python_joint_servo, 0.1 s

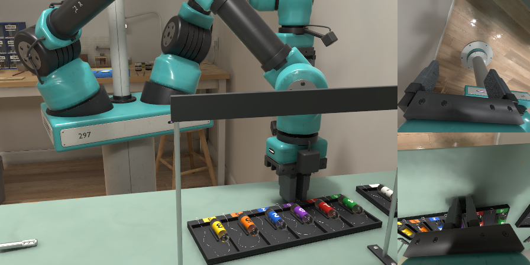R joints -29 68 81 -26 43 -120, 666 102 19, 1 0 -100, 18 98 0, 13. L joints -2 15 139 -39 33 37, 420 299 182, 0 0 -100, 0 -100 0, 94. Camera 1114 -333 329, -84 45 -31, 48 88 -1
right.servo_j([-0.498, 1.189, 1.421, -0.460, 0.753, -2.096])
right.gripper.move(0.013)
left.servo_j([-0.031, 0.262, 2.432, -0.689, 0.569, 0.639])
left.gripper.move(0.094)

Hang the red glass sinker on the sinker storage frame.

right.servo_j([-0.498, 1.189, 1.421, -0.460, 0.753, -2.104])
right.gripper.move(0.007)
